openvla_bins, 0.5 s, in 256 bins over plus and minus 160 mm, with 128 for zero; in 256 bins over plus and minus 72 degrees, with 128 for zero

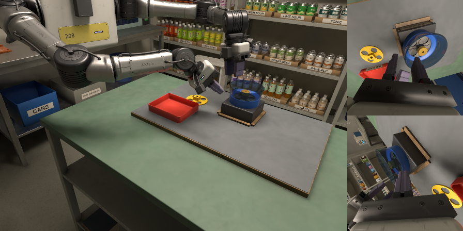R 159 -94 836, 77 51 37, -63 69 36, 0. L 223 -161 872, 8 93 36, 52 27 -81, 34. Base. Camera 468, 2 -86 -51

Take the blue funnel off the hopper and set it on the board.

139 136 135 128 128 128 0 132 140 134 128 128 128 56 128 128 128
